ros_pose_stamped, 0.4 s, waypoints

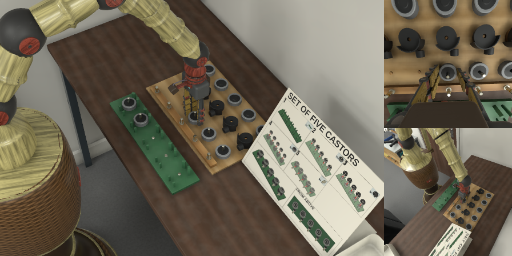R 612 162 33, 0 0 -100, 31 -95 0, 48. Base. Camera 314 -1071 1491, 14 62 -77, 97 -23 -1
pose: {position: {x: 0.6116, y: 0.1625, z: 0.0327}, orientation: {x: 0.988, y: 0.156, z: -0.002, w: 0.001}}
gripper: {position: 0.0476}
base: {forward: 0.0000, left: 0.0000, turn_left: 0.000}

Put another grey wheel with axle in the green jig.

pose: {position: {x: 0.6071, y: 0.1610, z: 0.0762}, orientation: {x: 0.988, y: 0.156, z: -0.002, w: 0.001}}
gripper: {position: 0.0388}
base: {forward: 0.0002, left: 0.0000, turn_left: 0.000}
